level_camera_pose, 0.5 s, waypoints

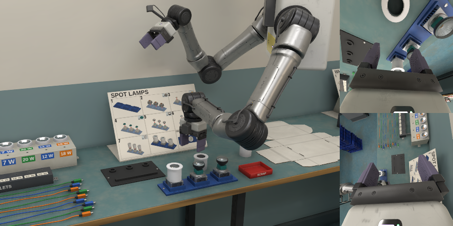R -76 253 1633, -67 60 -43, -48 10 87, 94. L 95 617 1490, 0 100 0, 71 0 -70, 73. Base. Camera 746, 0 31 95, 100 -1 0
R481563658433560457452510587094 L524654623500600500571500430073 B500500500

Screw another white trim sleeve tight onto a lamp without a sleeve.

L532656636501600500592499462073
